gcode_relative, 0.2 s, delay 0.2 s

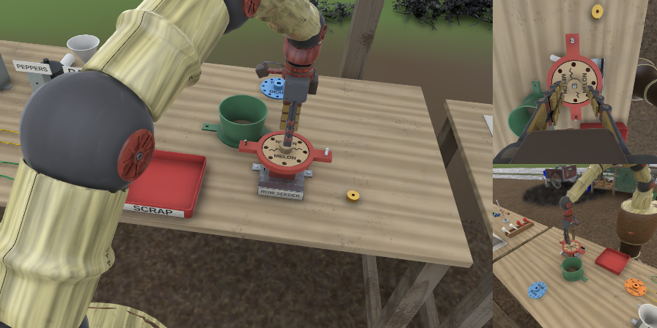R 683 -331 145, 0 0 -100, -99 11 0, 50. Camera -123 -202 829, 71 -3 -71, 1 -100 5

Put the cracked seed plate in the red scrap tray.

G91 G1 X0.9 Y0.2 Z-9.6
